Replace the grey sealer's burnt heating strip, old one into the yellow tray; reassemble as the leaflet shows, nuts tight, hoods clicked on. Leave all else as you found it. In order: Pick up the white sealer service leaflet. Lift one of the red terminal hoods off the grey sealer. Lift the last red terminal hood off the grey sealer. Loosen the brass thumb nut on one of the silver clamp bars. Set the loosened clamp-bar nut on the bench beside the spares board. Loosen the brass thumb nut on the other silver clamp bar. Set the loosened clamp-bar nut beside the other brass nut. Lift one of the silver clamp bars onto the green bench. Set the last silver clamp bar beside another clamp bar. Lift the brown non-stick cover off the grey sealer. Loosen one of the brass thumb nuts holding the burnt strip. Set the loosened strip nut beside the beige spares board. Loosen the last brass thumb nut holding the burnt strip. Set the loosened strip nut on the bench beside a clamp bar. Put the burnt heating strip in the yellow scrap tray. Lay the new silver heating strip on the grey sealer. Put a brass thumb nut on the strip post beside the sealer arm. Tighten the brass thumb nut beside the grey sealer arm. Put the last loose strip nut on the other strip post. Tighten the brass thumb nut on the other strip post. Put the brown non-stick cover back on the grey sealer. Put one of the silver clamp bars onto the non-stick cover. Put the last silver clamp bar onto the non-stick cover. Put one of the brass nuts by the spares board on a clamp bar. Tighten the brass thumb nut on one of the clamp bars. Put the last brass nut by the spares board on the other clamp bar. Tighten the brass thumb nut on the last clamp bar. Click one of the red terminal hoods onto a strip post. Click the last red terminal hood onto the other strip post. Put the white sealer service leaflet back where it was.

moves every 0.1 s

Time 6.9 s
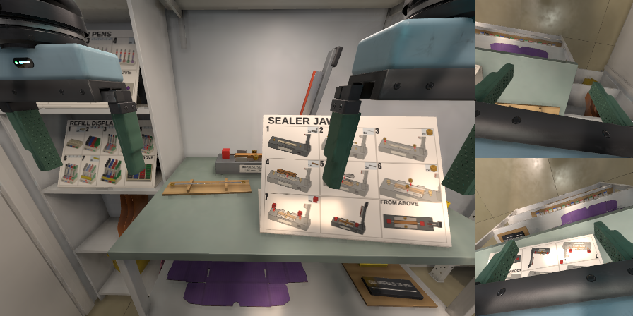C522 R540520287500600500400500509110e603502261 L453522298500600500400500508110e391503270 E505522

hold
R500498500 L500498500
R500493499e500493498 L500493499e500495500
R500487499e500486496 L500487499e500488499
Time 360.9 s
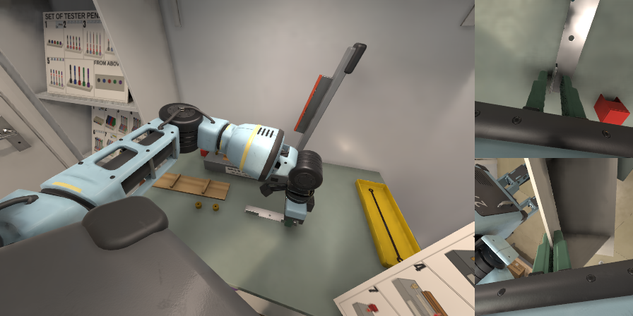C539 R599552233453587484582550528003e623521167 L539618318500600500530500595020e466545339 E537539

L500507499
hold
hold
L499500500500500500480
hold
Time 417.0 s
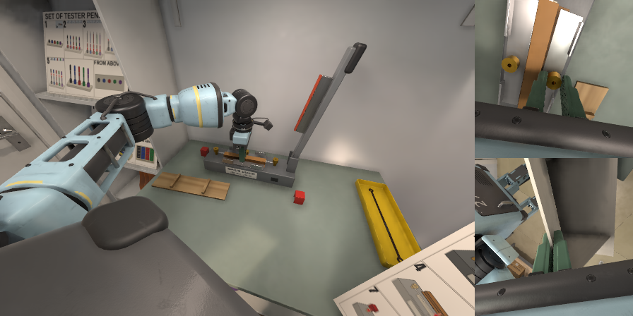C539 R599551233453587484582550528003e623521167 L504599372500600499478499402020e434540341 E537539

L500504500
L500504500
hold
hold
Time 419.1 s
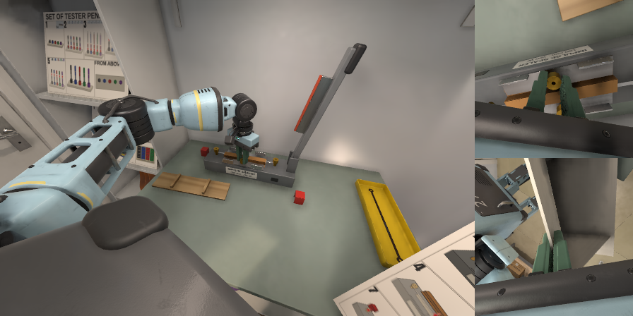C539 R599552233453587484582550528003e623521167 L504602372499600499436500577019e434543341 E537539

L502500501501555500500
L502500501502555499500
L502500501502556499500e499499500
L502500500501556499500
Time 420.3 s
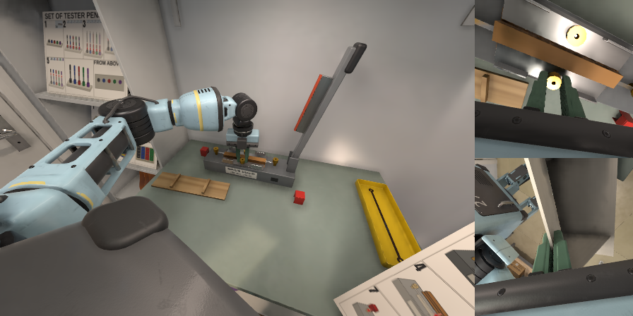C539 R599551233453587484582550528003e623520167 L504601372499600500598501478019e434543341 E537539

L501499499501551499500e499499500
L501499499501544499500
L500499499500527500500
L500499499500510500500
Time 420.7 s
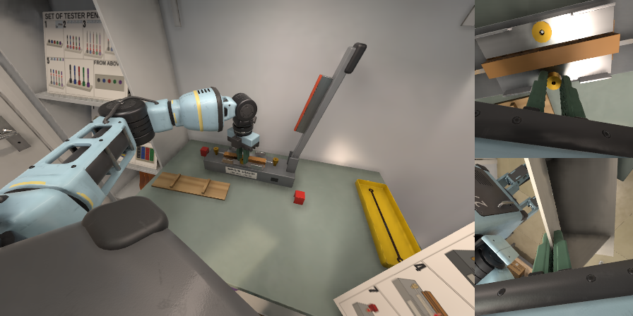C539 R599552233453587484582550528003e623521167 L504601372500600500574500433019e434543341 E537539

hold
hold
L500499499500500500510
hold
hold
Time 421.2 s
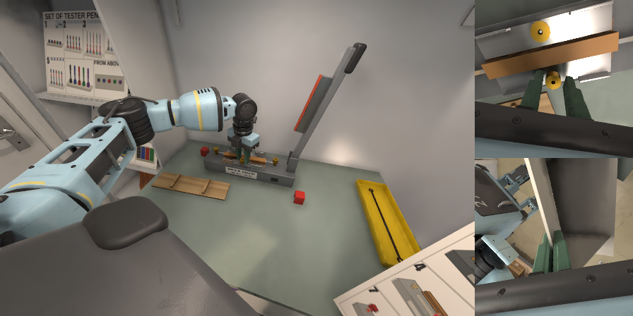C539 R599552233453587484582550528003e623521167 L504601372500600500573500432029e433543341 E537539

hold
L500501501499489500500
L500501501499471500500
L500500500499457500500e500497500
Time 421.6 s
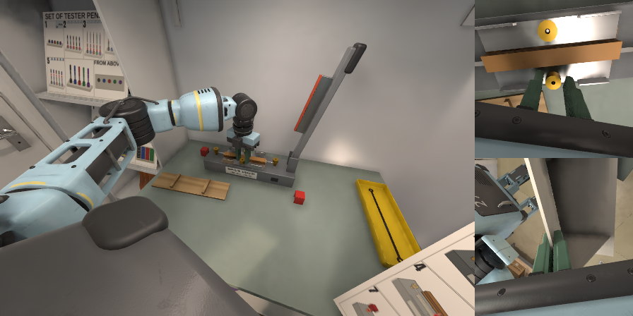C539 R599552233453587484582550528003e623521167 L504601372500600500586500448029e434543341 E537539

L499499499500450500500
L499499499500447500500
L500500500499445500500
L500501501499445500500e501498500
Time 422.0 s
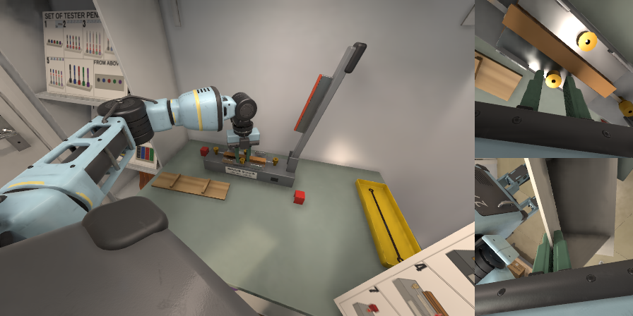C539 R599551233453587484582550528003e623520167 L504601372500600500597500524029e433543341 E537539

L500500500499445500500
L500499499499445500500
L499500500499445500500e501497500
L499500500499445500500
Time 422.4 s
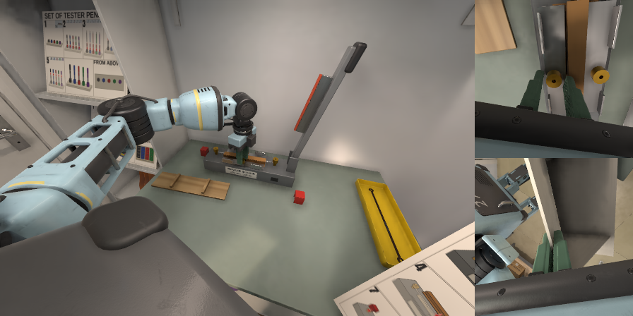C539 R599551233453587484582550528003e623520167 L504601372499600500548500588029e434542341 E537539

L500499500499445500500
L500501500499445500500
L500500500499445500500e500499500
L500500500499445500500
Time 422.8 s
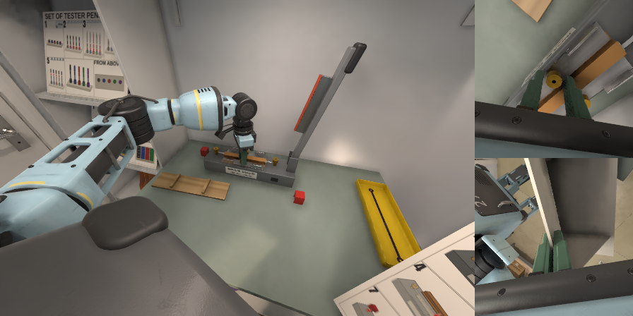C539 R599551233453587484582550528003e623521167 L504601372500600499468500595029e434542341 E537539

L500499500500445500500
L500500500499444500500e500498500
L500500500499444500500
L500499500499445500500
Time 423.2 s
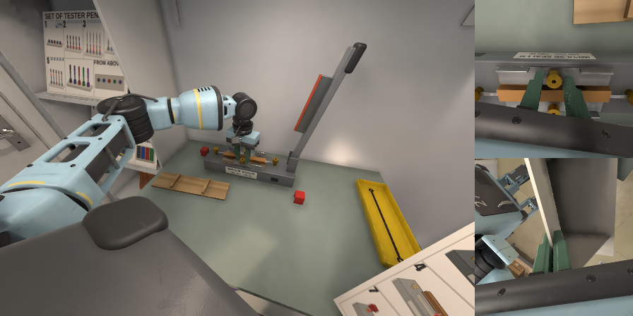C539 R599551233453587484582550528003e623521167 L504601372500600499408500540029e434541341 E537539

L500500500499445500500e497499499
L499500500500445500500
L500499500500445500500
L500499500499445499500e499498500
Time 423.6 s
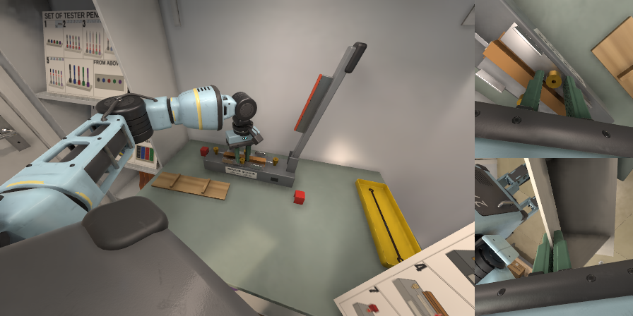C539 R599551233453587484582550528003e623520167 L504601372500600500408500460029e433541341 E537539

L499500500499445499500
L499500500499447500500
L500500500499450500500e501498500
L501500500499464500500
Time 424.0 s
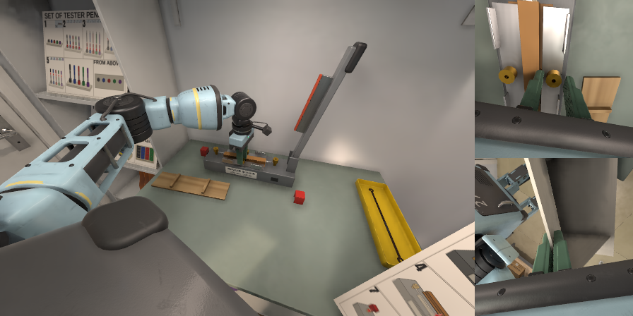C539 R599551233453587484582550528003e623520167 L504601372500600500464500407029e433541341 E537539

L500500500500483500500
hold
hold
L500500500500501500471
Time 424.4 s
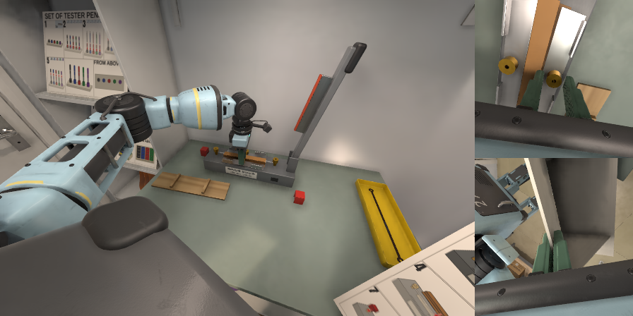C539 R599551233453587484582550528003e623521167 L504601372500600500479500402029e433541341 E537539

hold
L500500500500500500500
hold
L500500500500510500500
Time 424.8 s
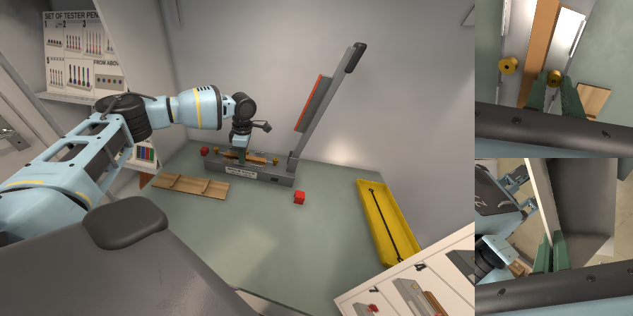C539 R599551233453587484582550528003e623520167 L504601372500600500478500402020e433541341 E537539

L500500500500528500500
L500500500501543500500
L500500500501551500500e500499500
L500500500501554500500
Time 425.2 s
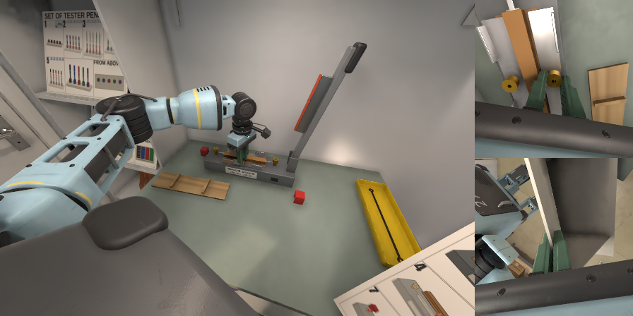C539 R599551233453587484582550528003e623520167 L504601372500600500429500429020e433541341 E537539

L500500500501555500500
L500500500501555500500e500500500
L500500500501555500500
L500500500501556500500
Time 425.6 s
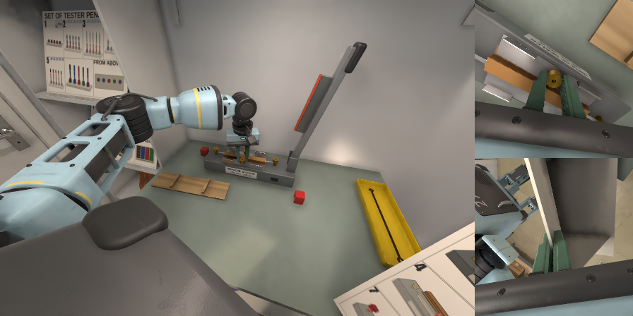C539 R599551233453587484582550528003e623520167 L504601372500600500400500504020e433541341 E537539

L500500499501555500500e500500500
L499500499501555500500
L499500500501556500500
L499500500501555500500e500499500
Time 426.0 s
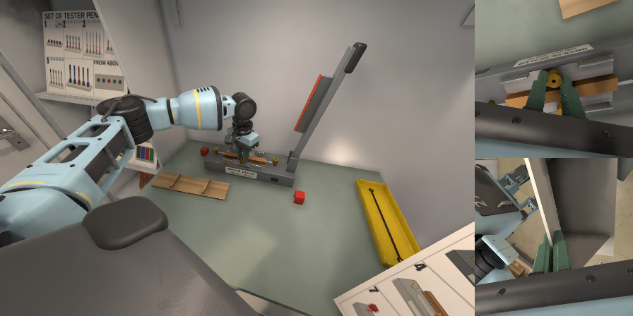C539 R599551233453587484582550528003e623520167 L504601372500600500436500577020e433542341 E537539

L499500500501555500500
L499500500501555501500
L499500500501556501500
L499500500502555500500e499499500
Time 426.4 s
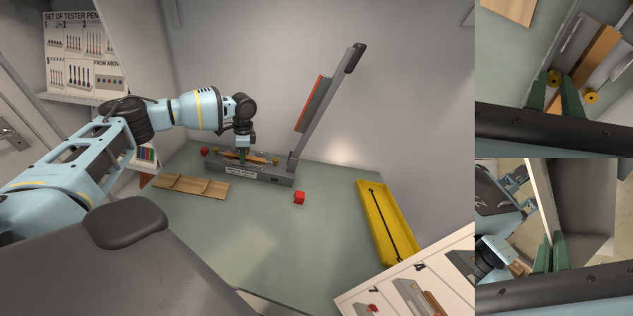C539 R599552233453587484582550528003e623521167 L504601372500600499513501599020e434543341 E537539

L499500500502555500500
L499500500502556500500
L499500500501555500500e499499500
L499500500501555500500
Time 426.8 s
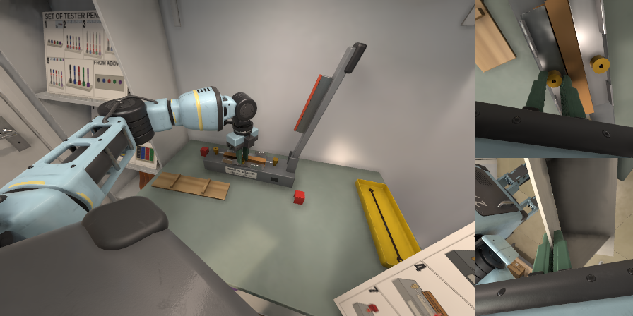C539 R599551233453587484582550528003e622520167 L504601372500600500582501557020e433542341 E537539

L499500500501555500500
L499500501501555500500e500500500
L499500501501555500500
L500500501501553499500
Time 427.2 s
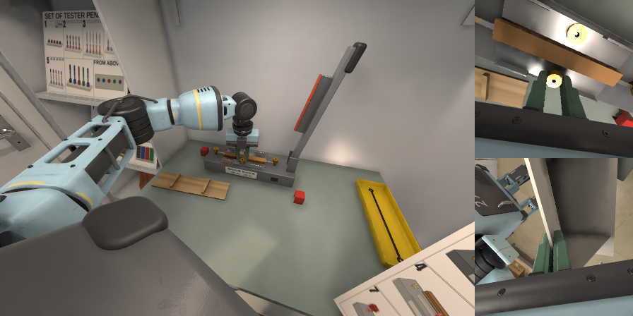C539 R599551233453587484582550528003e622520167 L504601372500600500598500479020e433543341 E537539

L500500501501549500500e500499500
L500500500501536500500
L500500500501517500500
hold
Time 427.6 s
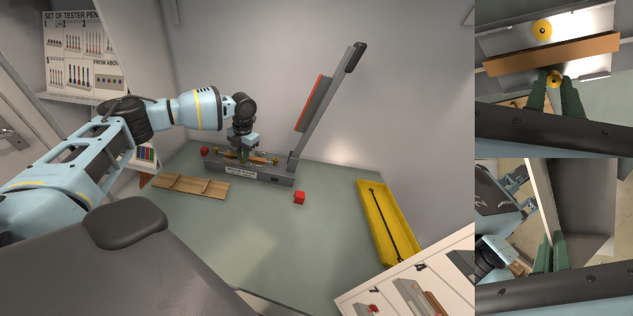C539 R599551233453587484582550528003e623520167 L504601372500600500574500433020e433542341 E537539

hold
L500500500500500500510
L500500500500500500509
hold
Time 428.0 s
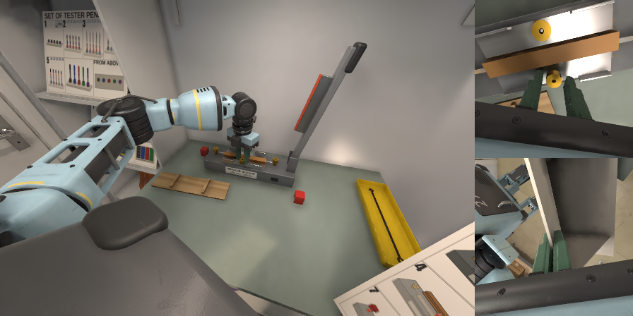C539 R599551233453587484582550528003e623520167 L504601372500600500574500432029e433542341 E537539

hold
L500500500500497500500
L500500500500481500500
L500500500500464500500
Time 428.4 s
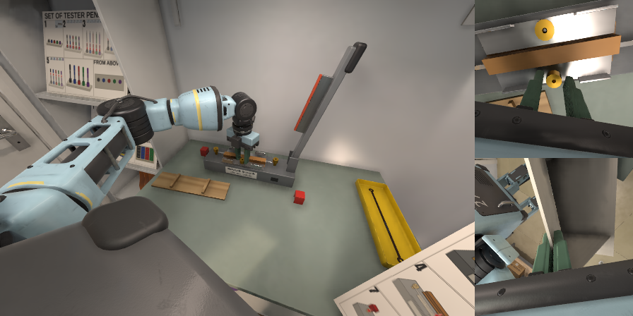C539 R599551233453587484582550528003e623520167 L504601372500600500581500442029e433543341 E537539

L500500500499453500500e501498500
L499500500499447500500
L500499500499445500500
L500500500499444500500e500499500
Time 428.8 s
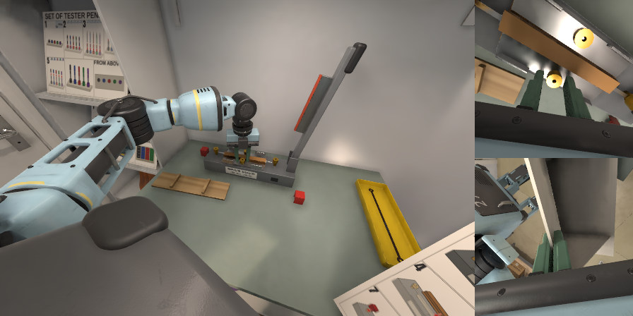C539 R599551233453587484582550528003e623521167 L504601372500600500599500514029e433543341 E537539

L500500500499445500500
L500500500499445500500
L500500500499444500500e501498500
L499500500499445500500
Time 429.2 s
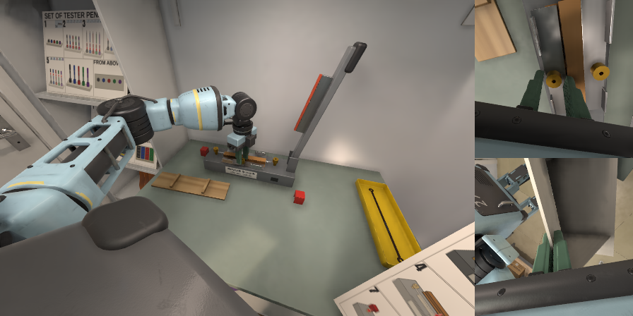C539 R599551233453587484582550528003e623520167 L504601372500600500556501583029e433542341 E537539

L500499500500446500500
L500500500499445500500
L500500500499445500500e501498500
L500500500499445500500
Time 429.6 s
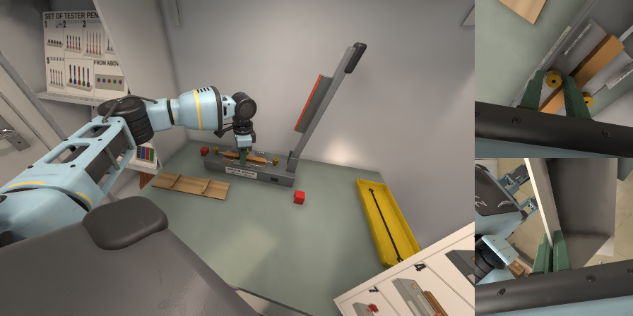C539 R599551233453587484582550528003e623521167 L504601372500600500478500597029e433542341 E537539

L500500500499445500500
L500501500499445500500e500499500
L500500500499445500500
L500499500499445500500
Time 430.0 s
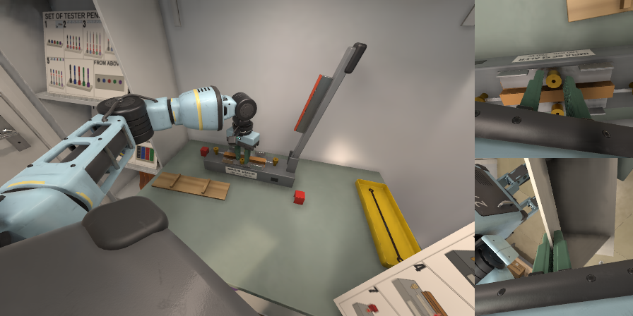C539 R599552233453587484582550528003e623521167 L504601372500600500413500550029e434542341 E537539

L500500500499444500500e500498500
L500500500499444500500
L500499500500445500500
L500500500500445500500e500498500
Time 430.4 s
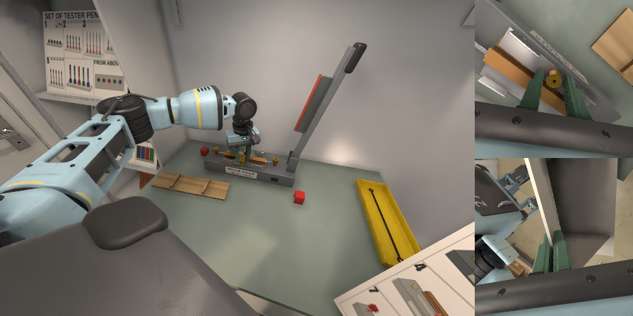C539 R599551233453587484582550528003e623520167 L504601372500600500405500469029e434541341 E537539

L499500500499445500500
L500499500499446499500
L500500500499449499500e499499500
L500500500499456500500
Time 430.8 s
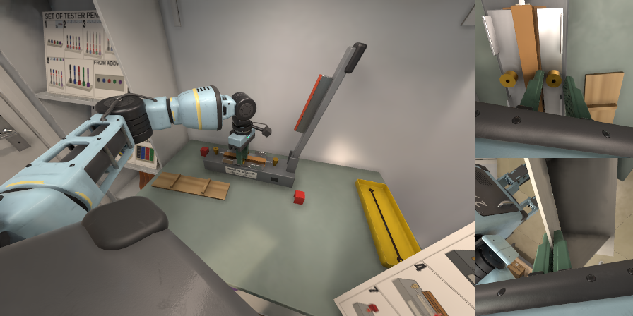C539 R599551233453587484582550528003e623521167 L504601372500600500456500410029e433541341 E537539

L500500500500473500500
hold
L500500500500499500500
L500500500500500500471
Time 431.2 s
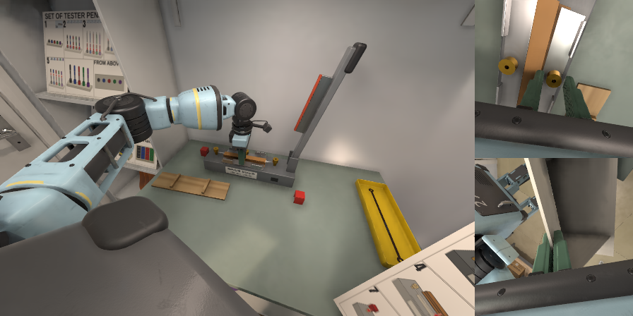C539 R599551233453587484582550528003e623521167 L504601372500600500478500402029e433541341 E537539

L500500500
hold
hold
L499500500500503500500
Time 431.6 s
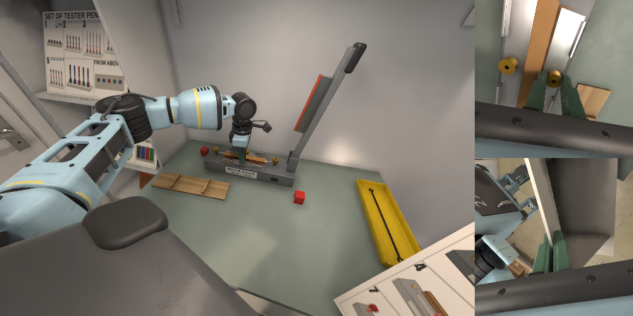C539 R599551233453587484582550528003e623521167 L504601372500600500479500402020e433541341 E537539

L499500500500519500500
L499500500500536500500
L500500500501547500500e501498500
L500500500501553500500
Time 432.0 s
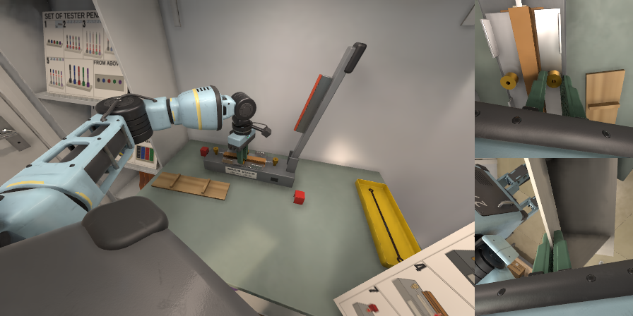C539 R599551233453587484582550528003e623521167 L504601372500600499437500423020e433541341 E537539

L500500500501555500500
L499500500502556500500e499500500
L499500500502555500500
L499500500501555500500
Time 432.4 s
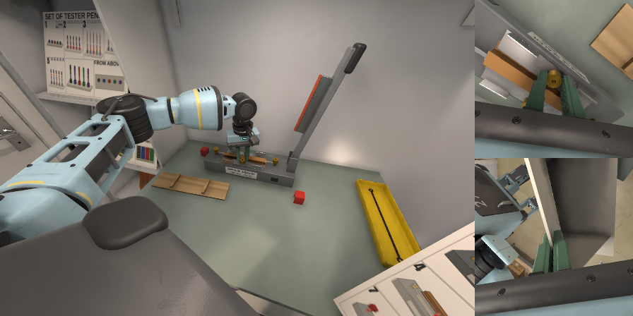C539 R599552233453587484582550528003e623521167 L504601372500600500400500494020e433541341 E537539

L500500500501555500500e500500500
L500500500501556500500
L500500500501555500500
L500500500501555500500e500500500
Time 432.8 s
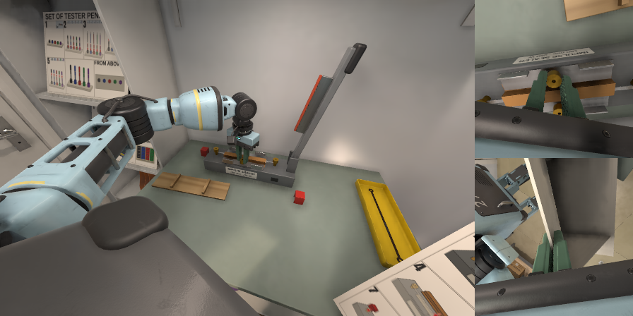C539 R599552233453587484582550528003e623521167 L504601372500600500428500570020e433542341 E537539

L500500500501555500500
L500500500501555500500
L500500500501556500500e500499500
L500500500502556500500
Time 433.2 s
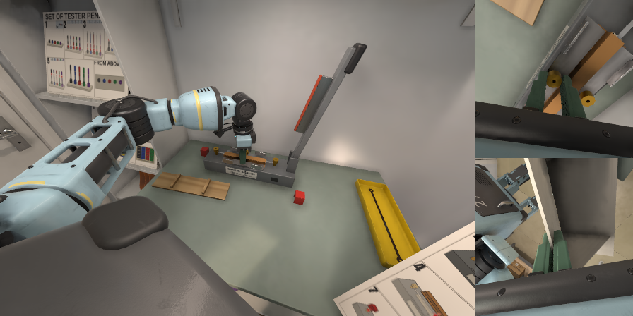C539 R599552233453587484582550528003e623521167 L504601372500600499503501600020e433542341 E537539

L500500500502555500500
L500500500502554500500
L500500500501555500500e500499500
L500500500501556500500
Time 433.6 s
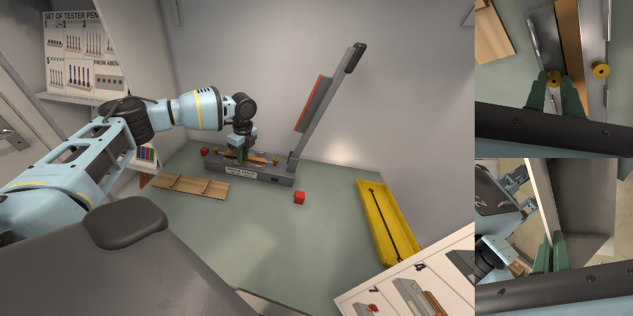C539 R599551233453587484582550528003e623521167 L504601372500600499575501566020e434542341 E537539

L500500500501556500500
L500500500501555500500e500499500
L500500500501554499500
L500500500501554499500
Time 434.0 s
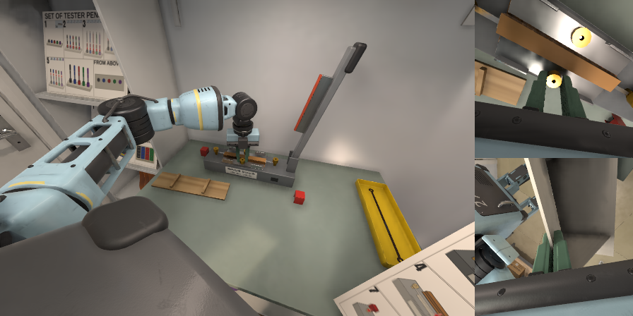C539 R599551233453587484582550528003e623520167 L504601372499600500599501489020e434542341 E537539

L499500500501551499500e498500500
L499500500501544499500
L499500500501526500500
L499500500500509500500
